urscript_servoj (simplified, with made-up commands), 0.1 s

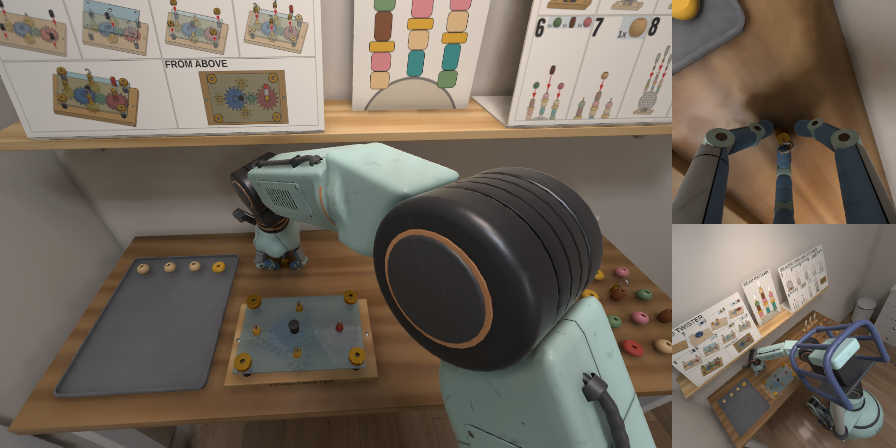R joints -34 26 78 -18 55 101, 543 300 18, 21 0 -98, 49 -86 11, 29, tips 0 -22 147, 19 11 147, -19 11 147. Torso joints 28. Base. Head -3 42. Camera 105 206 518, 74 -4 -67, -5 -100 0
servoj([-0.5879, 0.4522, 1.3636, -0.3097, 0.9591, 1.7595])
rq_move(203)
set_thumb([0.000, -0.022, 0.147])
set_index([0.019, 0.011, 0.147])
set_middle([-0.019, 0.011, 0.147])
set_torso([0.028])
set_base([0.000, 0.000, 0.0000])
set_head([-0.0510, 0.7330])

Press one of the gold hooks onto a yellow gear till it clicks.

servoj([-0.5887, 0.4500, 1.3692, -0.3115, 0.9544, 1.7622])
set_index([0.020, 0.011, 0.147])
set_base([0.000, 0.000, 0.0001])
